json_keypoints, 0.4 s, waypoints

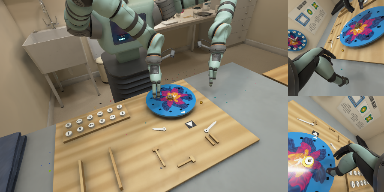R 455 -20 91, 0 0 -100, 86 -51 0, 39, tips 13 13 104, 17 65 106, 4 65 105. L 480 237 79, 0 0 -100, -77 64 0, 48, tips 13 2 103, 12 -80 105, 5 -37 62. Base. Camera 915 -239 480, -74 25 -62, 40 91 -10
{"right": {"points": [455.2, -20.0, 211.2, 429.7, -4.9, 91.2, 480.7, -35.2, 91.2], "thumb": [13.0, 13.1, 104.5], "index": [17.4, 64.6, 105.5], "middle": [3.6, 65.4, 105.1]}, "left": {"points": [479.8, 237.3, 198.9, 454.0, 258.9, 78.9, 506.3, 215.4, 79.0], "thumb": [12.8, 2.2, 103.4], "index": [12.4, -80.3, 104.5], "middle": [4.7, -36.5, 62.3]}, "base": [0.0, 0.0, 0.000]}

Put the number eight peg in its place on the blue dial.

{"right": {"points": [447.6, -85.8, 211.4, 428.6, -77.7, 91.4, 466.4, -93.5, 91.4], "thumb": [14.0, 28.4, 101.5], "index": [17.3, 52.8, 103.5], "middle": [3.6, 58.2, 104.1]}, "left": {"points": [479.8, 236.6, 198.8, 454.0, 258.5, 78.8, 506.1, 215.1, 78.8], "thumb": [13.0, 2.2, 103.8], "index": [12.9, -80.4, 104.6], "middle": [4.7, -36.5, 62.2]}}
